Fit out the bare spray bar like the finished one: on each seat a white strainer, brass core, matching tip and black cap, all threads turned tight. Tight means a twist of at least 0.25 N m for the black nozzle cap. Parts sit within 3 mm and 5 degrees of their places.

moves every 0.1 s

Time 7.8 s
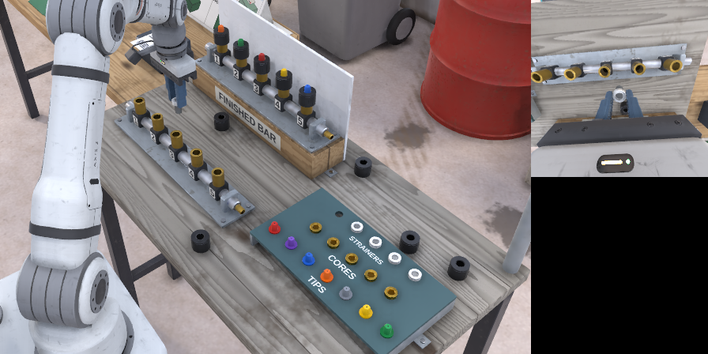C545 R445727542500600500436501577023e432626459

R455494532
R455494532
R457496531
R465501525
R476505517
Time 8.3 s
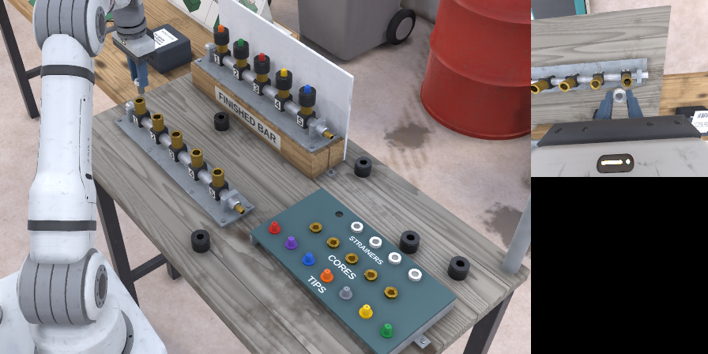C545 R423726557500600500436500577023e422635469

R488504509
hold
R500500500
hold
R500500500500501500500
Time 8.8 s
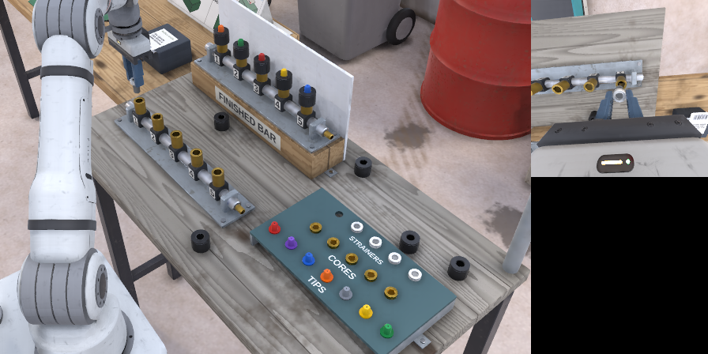C545 R421727559500600500436500577023e420637471

hold
R500504501
R500513503
R500518504
R500518503
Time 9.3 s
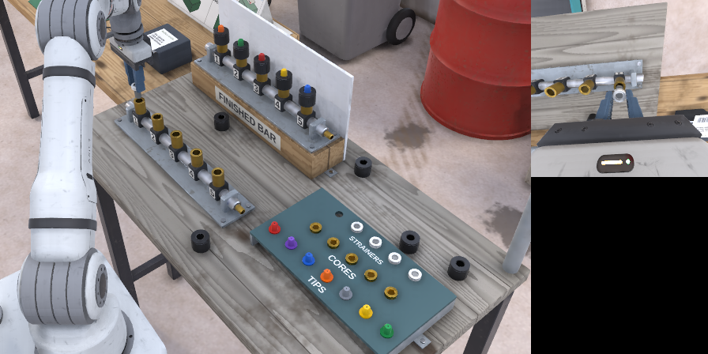C545 R421732560500600500437500578023e420639473

R500516501
R500516499
R500515500
R500514500
R500511500
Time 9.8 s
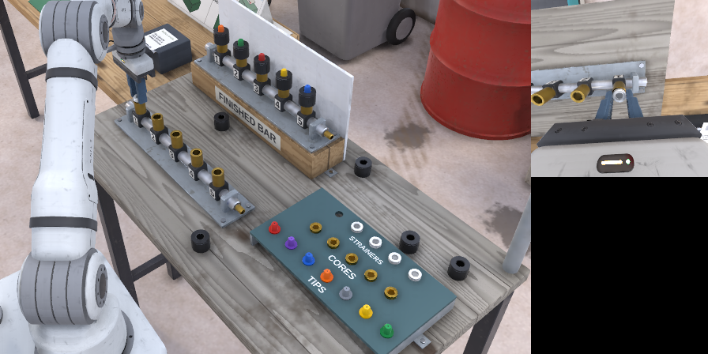C545 R421741560500600500437500578023e420642476

hold
R500502499
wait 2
R500501499500500500511
R500500499
hold
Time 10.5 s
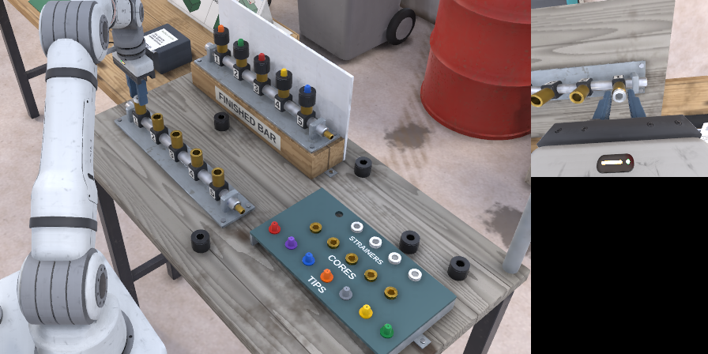C545 R421741560500600500437500578034e420642476

hold
hold
hold
hold
R502489499
R506480495
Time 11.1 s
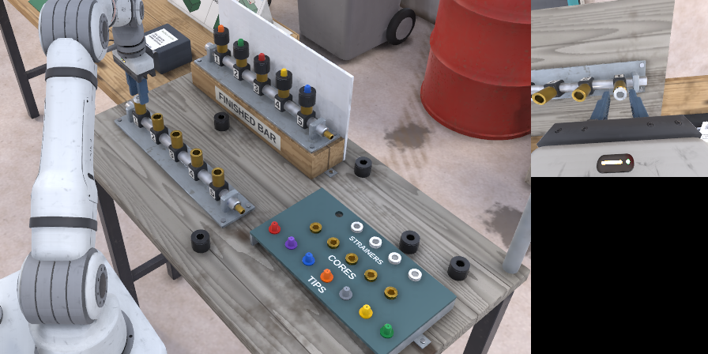C545 R422738560500600500437500578034e421641475

R518482483
R530491472
R538497465
R540500462
R541501461
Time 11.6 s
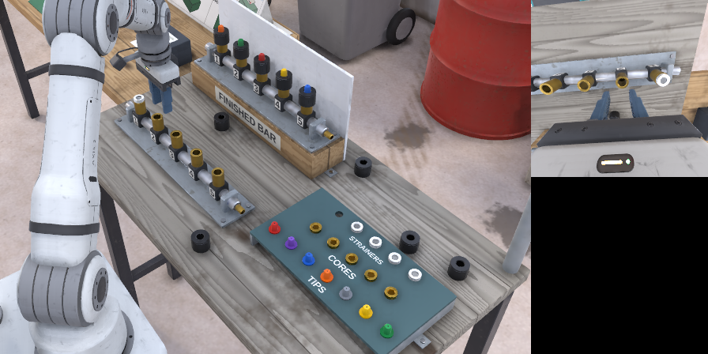C545 R439735543500600501437499578034e428630464

R541501462
R541502462
R541502462
R541501462
R541501462
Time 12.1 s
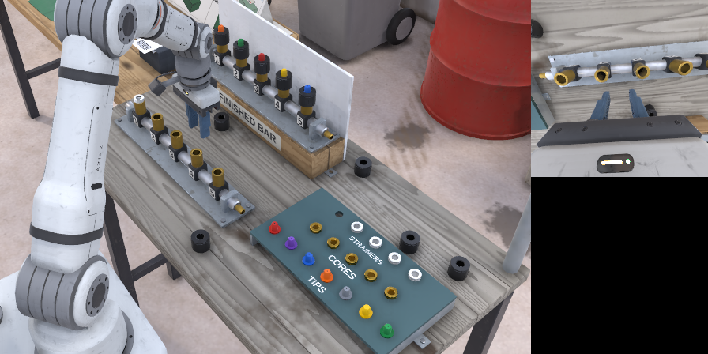C545 R462735523499600501437499578034e437622452

R540501462
R540502462
R541501462
R541501462
R541501462
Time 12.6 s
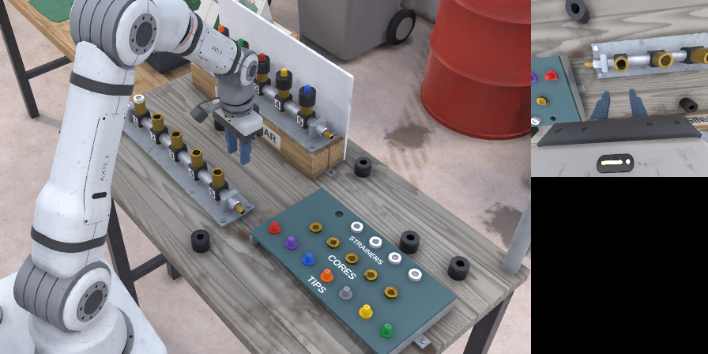C545 R485736502499600501437499578034e446618441

R541502462
R541502462
R541502463
R541502463
R541503463
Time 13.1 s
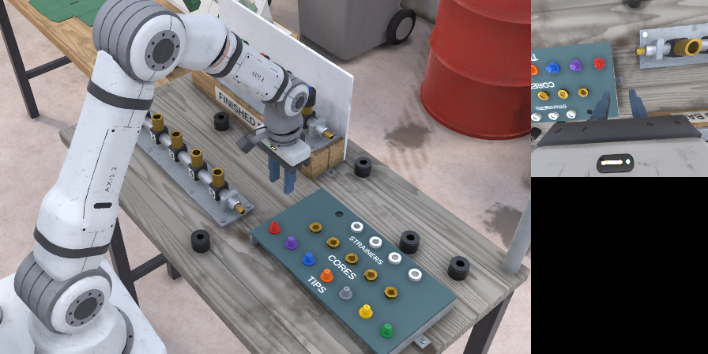C545 R507738481499600500437499578034e456618433

R541507463
R538511465
R528517474
R516519484
R507513494
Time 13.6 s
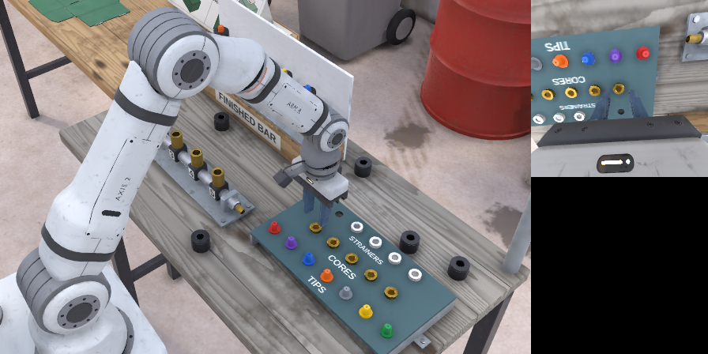C545 R522745468499600500437500578034e467622429

hold
hold
hold
hold
R500509500
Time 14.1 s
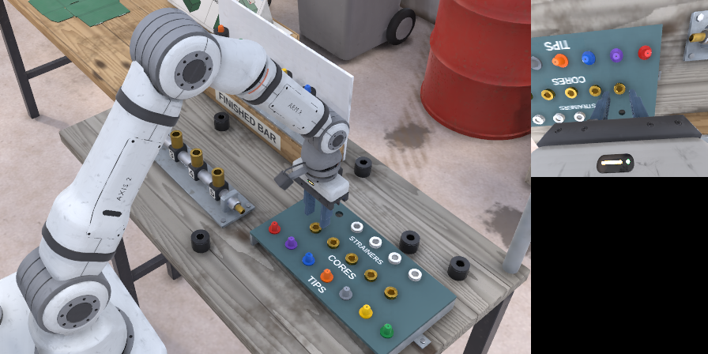C545 R523746468500600500437500578034e467622429

R500517500
R500519500
R499514500
R499507499
hold
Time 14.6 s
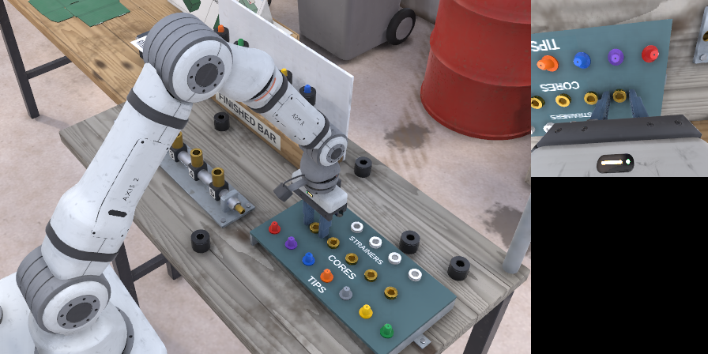C545 R522753467500600500437500578034e471625432

R500500500
R500500500500500500466
hold
hold
hold
hold
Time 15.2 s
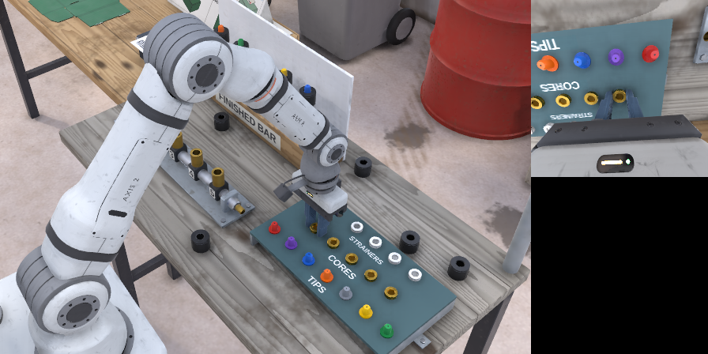C545 R523753467500600500437500578023e471625432

hold
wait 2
R498489502
R494480506
R481478517
R469483528
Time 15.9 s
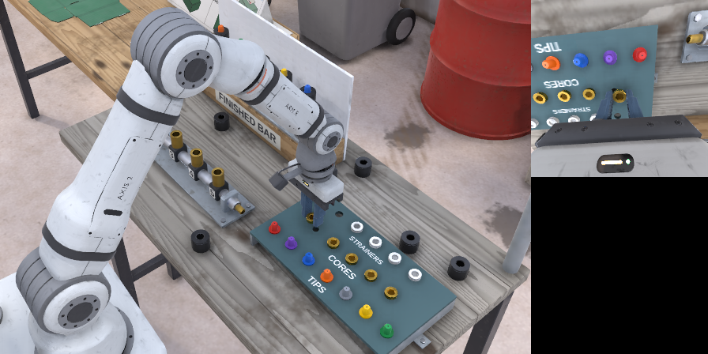C545 R519747471500600500437500578023e466622431

R463488535
R460490536
R460491536
R459492537
R460492537
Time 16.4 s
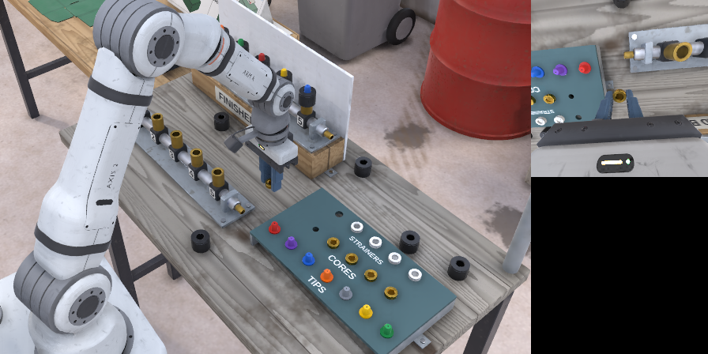C545 R497741490500600500437501578023e454619438

R460491537
R460491537
R460491537
R460492537
R460491537
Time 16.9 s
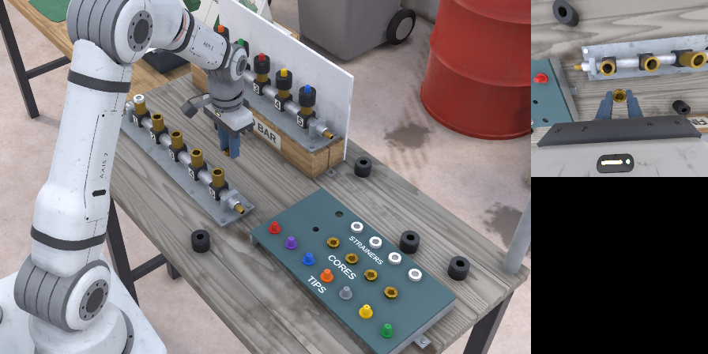C545 R475737511500600500437500578023e443620445

R460491537
R459492537
R460492537
R460491537
R460491537
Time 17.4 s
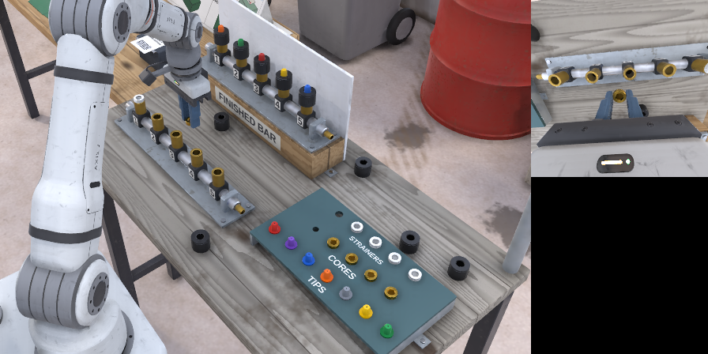C545 R453732531500600500437500578023e434623454

R460492537
R460492537
R460492537
R460492537
R461494536
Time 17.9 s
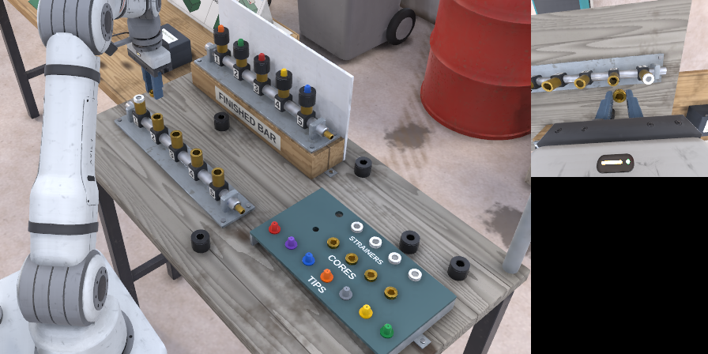C545 R431727551500600500437500578023e425631466

R469500529
R478505520
R489504510
hold
hold
